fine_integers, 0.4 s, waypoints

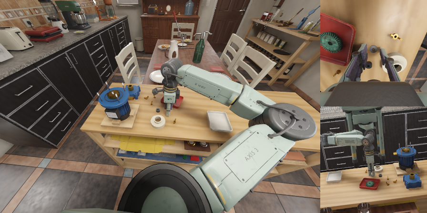R 636 -4 37, 0 0 -100, -100 1 0, 35. Base. Head 5 47. Camera 236 7 489, 68 6 -73, 9 -100 0
63611,-440,3717,22076,-22327,-54,3452,0,0,0,873,8169

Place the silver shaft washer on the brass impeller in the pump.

63599,-426,1942,22094,-22341,-43,3451,7,1,0,878,8168
